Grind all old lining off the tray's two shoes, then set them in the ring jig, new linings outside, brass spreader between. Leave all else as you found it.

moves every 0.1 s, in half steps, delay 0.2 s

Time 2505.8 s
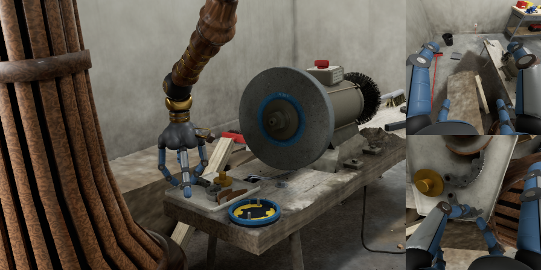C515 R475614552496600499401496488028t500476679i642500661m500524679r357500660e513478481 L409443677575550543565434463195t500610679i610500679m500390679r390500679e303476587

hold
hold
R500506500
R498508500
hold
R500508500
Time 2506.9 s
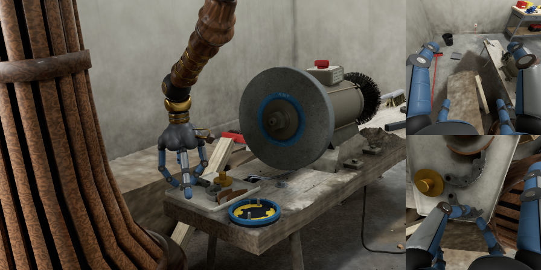C515 R475615552497600500401497488027t500477679i642500661m500524679r357500660e513478482 L409443677575550543565434463195t500610679i610500679m500390679r390500679e303476587

R502506500499500504500
hold
Rt500502499
R498504500
R498504500500500500500
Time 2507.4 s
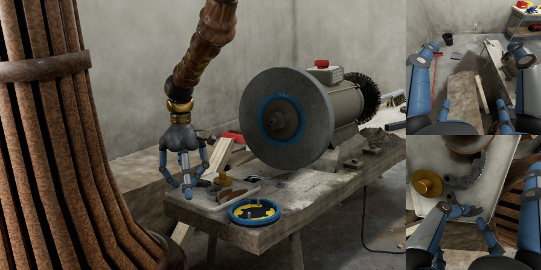C515 R476616552495600499401495488029t500475679i642500661m500524679r357500660e513478482 L409443677575550543565434463195t500610679i610500679m500390679r390500679e303476587

R498506500
hold
hold
R500506502t500503499
hold
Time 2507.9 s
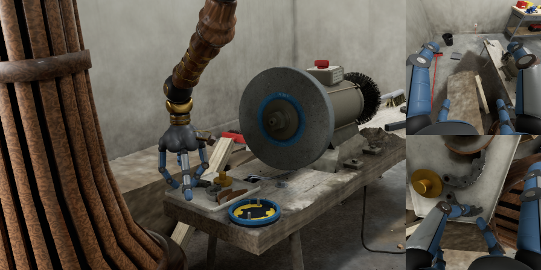C515 R476616551496600499401496488029t500475679i642500661m500524679r357500660e512479482 L409443677575550543565434463195t500610679i610500679m500390679r390500679e303476587

R500506502
hold
hold
hold
hold
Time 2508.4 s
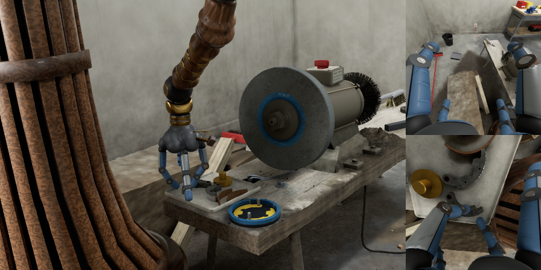C515 R476617551496600499401496488027t500476679i642500661m500524679r357500660e512479482 L409443677575550543565434463195t500610679i610500679m500390679r390500679e303476587

R500502500498500508500
R502502500499500514500
hold
hold
R497500504500500502500t500499500
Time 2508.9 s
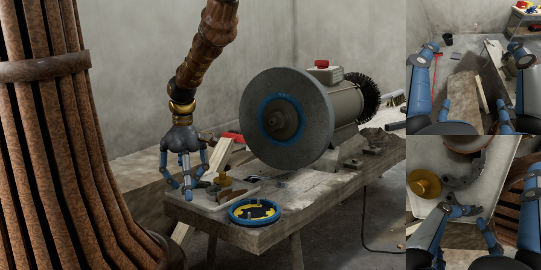C515 R476617551490600499401490488026t500478678i642500661m500524679r357500660e514478482 L409443677575550543565434463195t500610679i610500679m500390679r390500679e303476587

hold
R500502502t500499500
Rt500499500
hold
R500502500501500504500t500498501
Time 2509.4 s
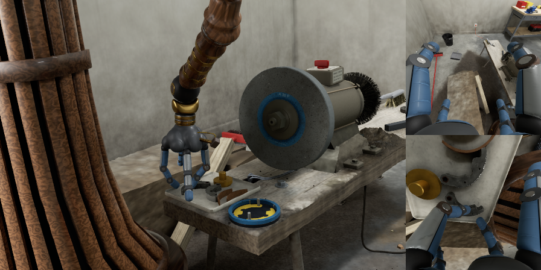C515 R476616551489599499401489488026t500478678i642500661m500524679r357500660e514478483 L409443677575550543565434463195t500610679i610500679m500390679r390500679e303476587

R504502501500500510500
R508502502500500512500
hold
Rt500497502
hold
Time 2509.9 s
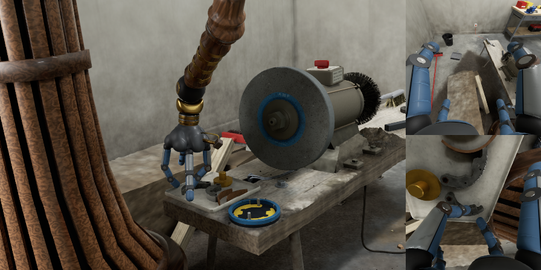C515 R476616552483598499402483488026t500478678i642500661m500524679r357500660e517476483 L409443677575550543565434463195t500610679i610500679m500390679r390500679e303476587

Rt500496502
R500506500499500504500t500496502
R502506500500500512500
R504506499502500513500
Rt500495503
Rt500493503
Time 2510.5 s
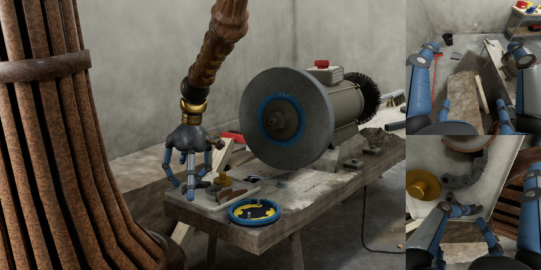C515 R477616552478598500403478488025t500479678i642500661m500524679r357500660e519475483 L408443677575550543565434463195t500610679i610500679m500390679r390500679e304476587

hold
Rt500492504
Rt500492504
R498508500500500502500
R500510500498500510500t500492504
R502512498499500516500
R500514500499500514500t500491504
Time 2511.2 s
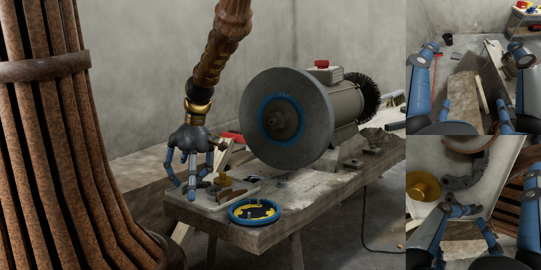C515 R477616552476597501404476488026t500478678i642500661m500524679r357500660e519475483 L408443677575550543565434463195t500610679i610500679m500390679r390500679e304476587

Rt500490504
R496512499t500488505
Rt500487505
hold
R496508499t500486506
R496502499t500486506
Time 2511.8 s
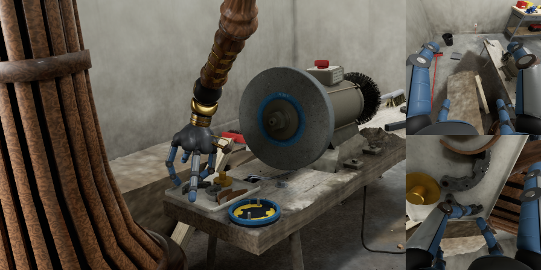C515 R477616552470595501405470488025t500479677i642500661m500524679r356500660e521474484 L408443677575550543565434463195t500610679i610500679m500390679r390500679e304476587

R496498499498504498500t500486506
R498494502496510491500
R495492503493518482500
R495492505494522478500t500494502
R495494505497516483500t500502499
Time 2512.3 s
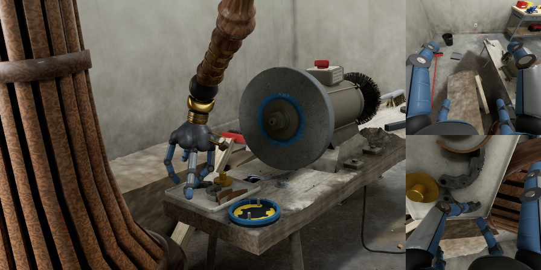C515 R477613552478598500402478499038t500465683i642500661m500524679r356500660e518475481 L409443677575550543565434463195t500610679i610500679m500390679r390500679e303476587

Rt500509496
Rt500510496
Rt500508497
Rt500505499i504500496m500498500r498500498
R502498502499512496500t500503499m500497499
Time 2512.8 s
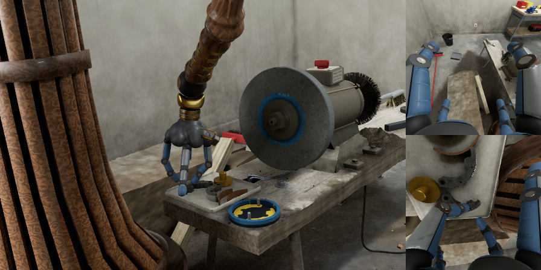C515 R476613552483599501401483503029t500475679i642500661m500524679r356500660e515476479 L409443677575550543565434463195t500610679i610500679m500390679r390500679e303476587

R505496505500524490500t500507496i502500499m500489495r501500500
R507500505501534486500t500502499i504500496m500497499r497500497
R509504506501542482500t500506497i502500498m500492496r499500499e459510472
R509508508503544482500t500508496i495500504m500489494r501500501
R509512508503540484500t500498502i502500498m500505503r494500495
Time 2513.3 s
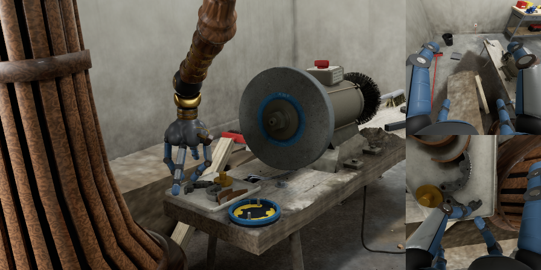C515 R479612553493600504404492527016t500481677i644500659m500517676r360500662e508478474 L409443677575550543565434463195t500610679i610500679m500390679r390500679e303476587

R506516503502526490500r495500496
R501518504501510494500t500493504
R500522500r497500497
R500522502i501500499
R497518504
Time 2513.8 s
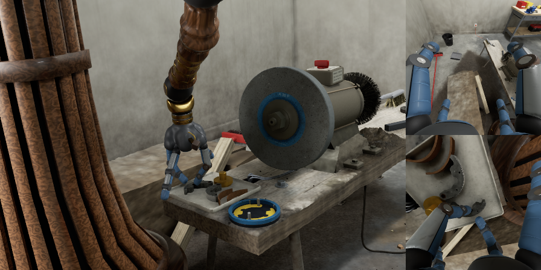C515 R480616554502600506411499546023t500479679i645500658m500521679r356500659e499481473 L409443677575550543565434463195t500610679i610500679m500390679r390500679e303476587

R495514503
R495508503
hold
hold
Rt500502500m500497500
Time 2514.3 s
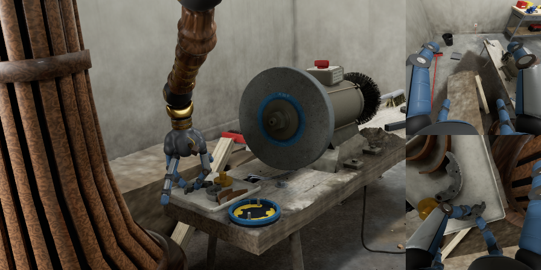C515 R480619554503600506411499546023t500478679i646500657m500522679r354500657e498482474 L409443677575550543565434463195t500610679i610500679m500390679r390500679e303476587

Rt500505500m500495500
Rm500494500
Rt500501500m500494500
Rt500502499m500496498
R500504500t500510494i496500503m500486491r505500504
Rt500518490i494500505m500478485r507500506
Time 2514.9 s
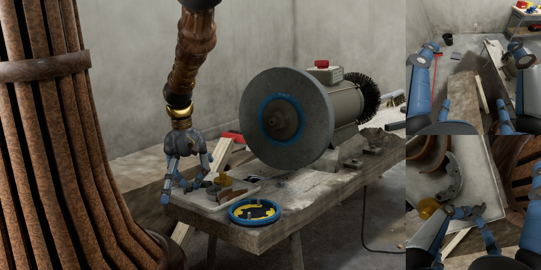C515 R479619555502600506411499546016t500481679i646500657m500517680r354500657e498482474 L409443677575550543565434463195t500610679i610500679m500390679r390500679e303476587

Rt500519488i492500506m500474482r508500506
Rt500516490i492500506r508500506
Ri492500506r508500506
Ri492500505r508500505
Ri492500505m499476484r508500505
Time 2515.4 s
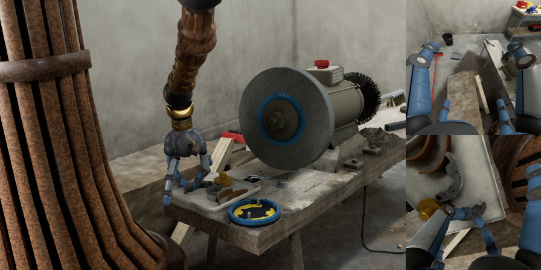C515 R480619554502600506411499546009t500485677i635500666m500514677r366500667e498482474 L409443677575550543565434463195t500610679i610500679m500390679r390500679e303476587

Ri492500505r508500505
Ri493500504r508500505
Ri494500504r508500505
Ri494500504r509500504
Ri495500503r508500504
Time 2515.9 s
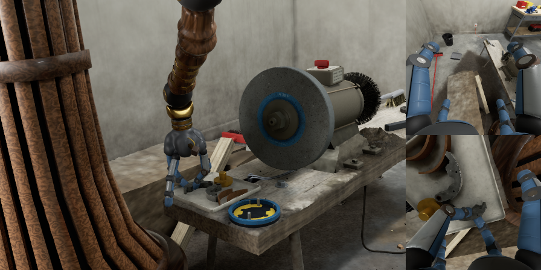C515 R480619554502600506411499546009t500485677i624500672m500514677r378500674e498482474 L409443677575550543565434463195t500610679i610500679m500390679r390500679e303476587

Ri493500504
hold
hold
hold
hold
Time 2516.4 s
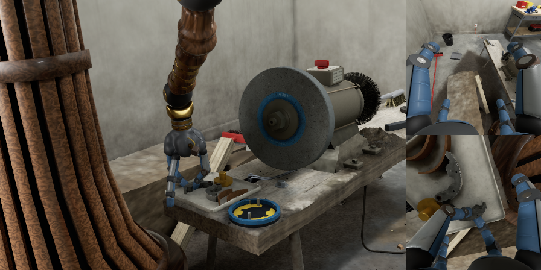C515 R480619554502600506411499546009t500485677i617500677m500514677r384500677e498482474 L409443677575550543565434463195t500610679i610500679m500390679r390500679e303476587

R498500502
hold
R500500502
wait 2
R500494500
R500484500
R500470502
R500456502
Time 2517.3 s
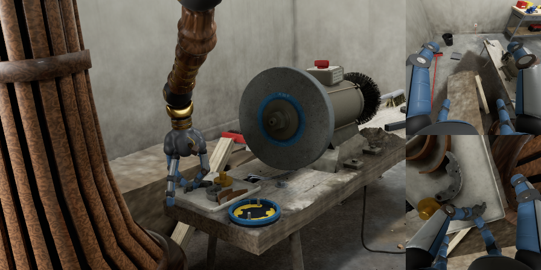C515 R480618554502600506411499546009t500485677i617500677m500514677r384500677e499482473 L409443677575550543565434463195t500610679i610500679m500390679r390500679e303476587

R502442500
R506430501498502502500
R512410500495502503500e535470464
R519394498e542464461
R521386498494500501500
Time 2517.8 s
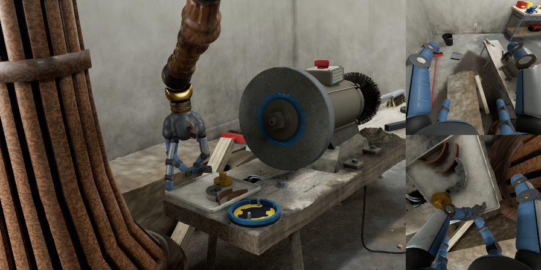C515 R481599554501600505412499547009t500485677i617500677m500514677r384500677e504476466 L409443677575550543565434463195t500610679i610500679m500390679r390500679e304476587

R523384498493500503500
R528384503496500501500
R533386508
R538390513500502498500e529470477
R543394519503502494500
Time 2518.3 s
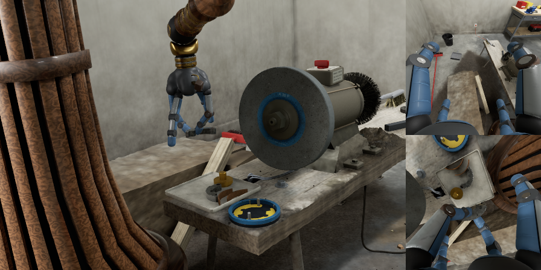C515 R487570553500600502412499547009t500485677i617500677m500514677r384500677e512468457 L409443677575550543565434463195t500610679i610500679m500390679r390500679e304476587

R547394521503500494500
R549394522503500494500
R548394524505502495500
R544402523505502495500e521478488
R528440515503500494500
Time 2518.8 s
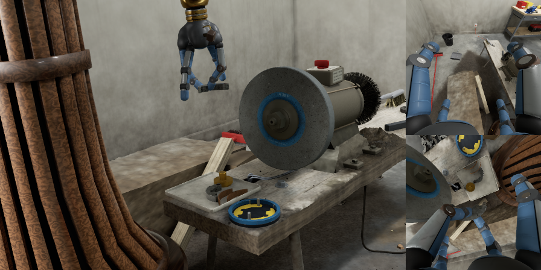C515 R500540558504600505412501548009t500485677i617500677m500514677r384500677e518463454 L409443677575550543565434463195t500610679i610500679m500390679r390500679e303476587

R511482508
R501500504
hold
hold
hold
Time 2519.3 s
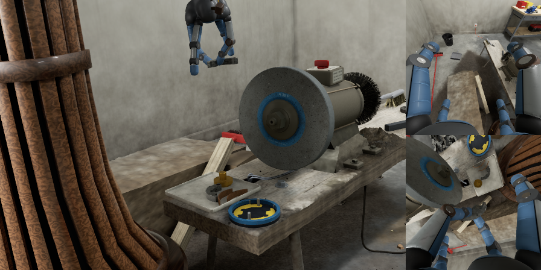C515 R505529560507600507412502548009t500485677i617500677m500514677r384500677e520462455 L409443677575550543565434463195t500610679i610500679m500390679r390500679e303476587

R499504504
R499504506
hold
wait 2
R539492530493526507500
R578484560483550515500i499500500m498476484
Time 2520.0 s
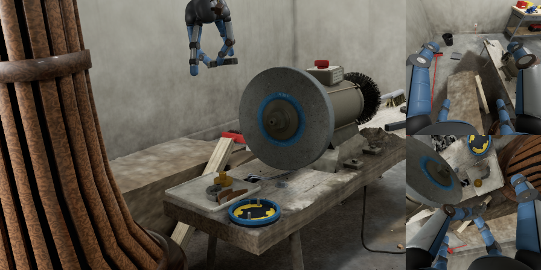C515 R505530560507600507412502548009t500485677i617500677m500514677r384500677e520462455 L409443677575550543565434463195t500610679i610500679m500390679r390500679e303476587

R593484567481548517500
R595490559481538513500e498542597
R597496545484524509500
R599502533488506508500e559480552
R605508526493492507500e607434527
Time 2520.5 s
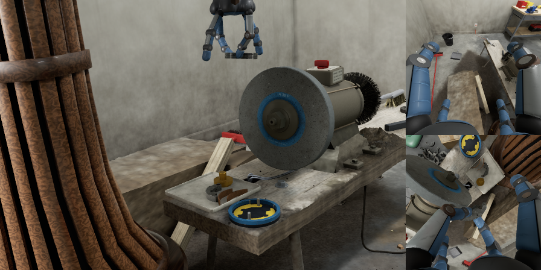C515 R526526573494600492434502575009t500485677i615500677m500514677r384500677e517476481 L409443677575550543565434463195t500610679i610500679m500390679r390500679e303476587

R611510525495488507500e633404519
R613508526494490509500e617406527
R613506526494490509500
R597512523497490507500
R570522518499492504500
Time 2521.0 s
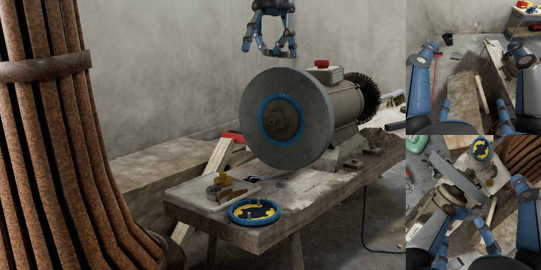C515 R555529579485597483429501571009t500485677i616500677m500514677r384500677e545456492 L409443677575550543565434463195t500610679i610500679m500390679r390500679e303476587

R542530512500496502500
R516530511
R505524517
R503512525
R509504528
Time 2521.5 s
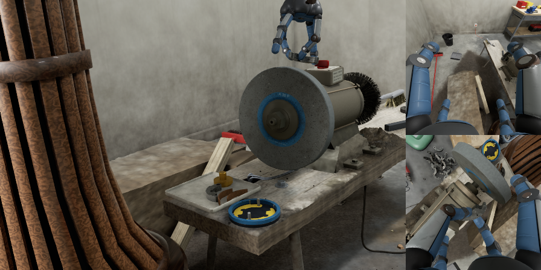C515 R568535583481596481426499567009t500485677i616500677m500514677r384500677e549453500 L409443677575550543565434463195t500610679i610500679m500390679r390500679e303476587

R515500527
R522500525
R528502522
R530500516
R523494508
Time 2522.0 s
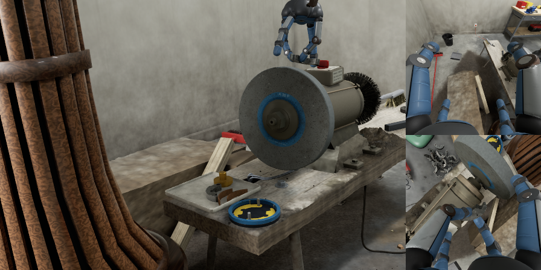C515 R571536588482596481426499568009t500485677i616500677m500514677r396500682e551451507 L408443677575550543565434463195t500610679i610500679m500390679r390500679e303476587

R516480501
R511464496
R518466483
R532484461
R530500461
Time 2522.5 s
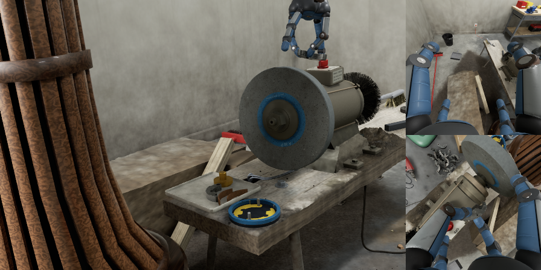C515 R577530589482597481426500567009t500485677i616500677m500514677r385500677e554448506 L409443677575550543565434463195t500610679i610500679m500390679r390500679e303476587

R514504480
hold
R499500504
hold
hold
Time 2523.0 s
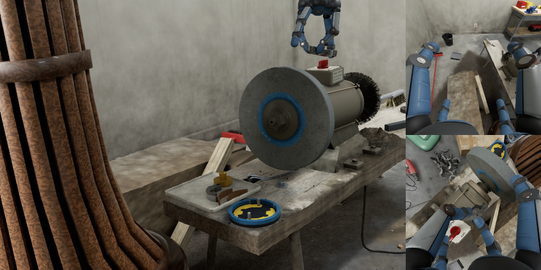C515 R582530583482597481426499567009t500485677i616500677m500514677r385500677e554447502 L409443677575550543565434463195t500610679i610500679m500390679r390500679e303476587

hold
hold
hold
hold
hold
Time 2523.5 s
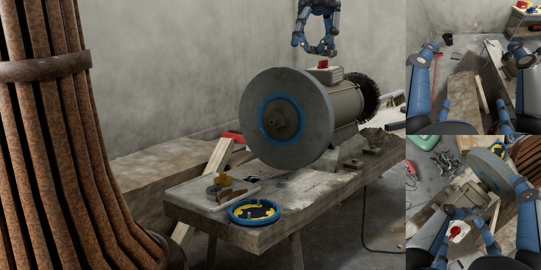C515 R582530583482597481426500567009t500485677i616500677m500514677r385500677e554447502 L409443677575550543565434463195t500610679i610500679m500390679r390500679e303476587

hold
hold
R498518502
R497532504
R496530509
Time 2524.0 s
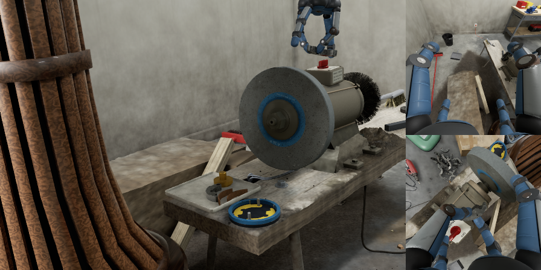C515 R582530583482597481426500567009t500485677i616500677m500514677r385500677e554447503 L409443677575550543565434463195t500610679i610500679m500390679r390500679e303476587

R495520517
R492510523
R487504526
R481500525
R475500524
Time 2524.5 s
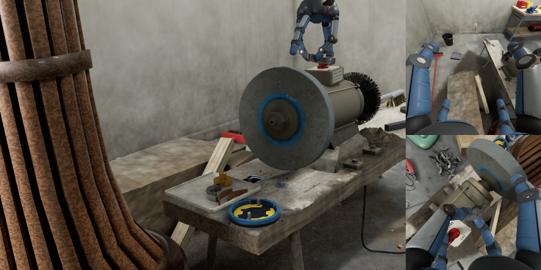C515 R581536586482596481427500568009t500485677i616500677m500514677r387495678e553448507 L409443677575550543565434463195t500610679i610500679m500390679r390500679e303476587

R470500521
R466500516
R468496510e491512492
R477490504
R491470502
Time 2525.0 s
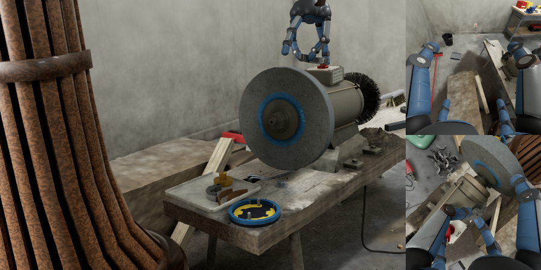C515 R575536590482597481428500569009t500485677i616500677m500514677r382495676e552450508 L409443677575550543565434463195t500610679i610500679m500390679r390500679e303476587

R504454501
R506466503
hold
hold
hold
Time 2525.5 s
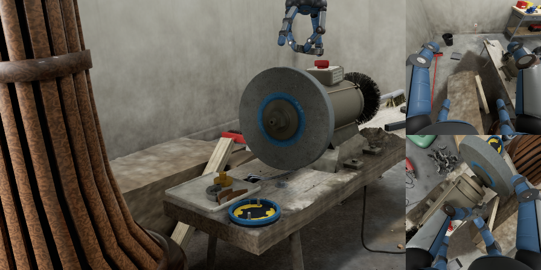C515 R574528590482597481426500568009t500485677i616500677m500514677r384500677e553448507 L408443677575550543565434463195t500610679i610500679m500390679r390500679e303476587

R498500502
hold
hold
R450498484501504494500
R400496469504508491500
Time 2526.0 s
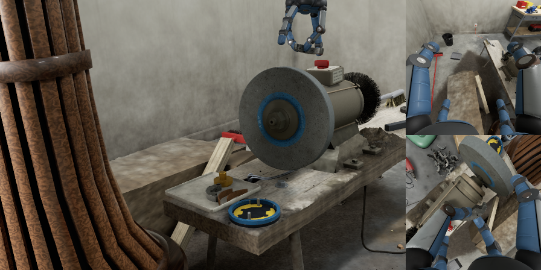C515 R574528590482597481426500567009t500485677i616500677m500514677r384500677e553448507 L409443677575550543565434463195t500610679i610500679m500390679r390500679e303476587

R377494462506510489500
R379494462506510491500
R381494463506510491500e457526425
R380498465506512491500e467512428
R380504465503514493500e460518435
